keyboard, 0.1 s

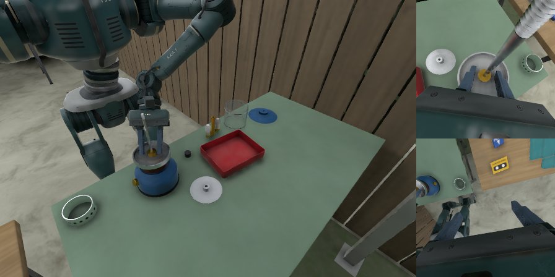R -552 116 230, 0 100 0, -76 0 -65, 110. L -174 426 447, 3 75 -66, -100 0 -5, 42. Base. Camera 570, 0 65 76, 100 0 0

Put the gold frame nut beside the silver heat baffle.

L> e11
